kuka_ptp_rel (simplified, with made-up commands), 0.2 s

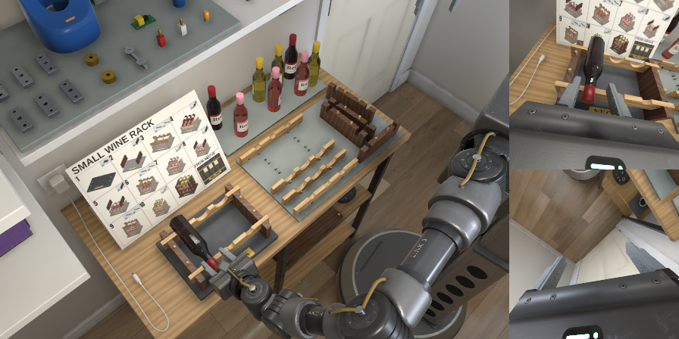R joints 142 54 -141 119 -71 21 -172, 431 -420 291, 0 0 -100, 68 74 0, 110. L joints 67 92 -115 92 18 9 -96, 477 638 125, 85 -15 -50, -18 -98 0, 48. Torso joints 874. Base. Camera 135 903 1216, 34 -42 -84, -78 -62 0

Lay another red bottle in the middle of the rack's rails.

R: PTP_REL {A1 -0.12, A2 -0.12, A3 0.02, A4 -0.15, A5 0.05, A6 0.04, A7 -0.03}
L: PTP_REL {A1 2.33, A2 0.72, A3 4.40, A4 3.92, A5 -6.83, A6 -3.26, A7 -0.50}
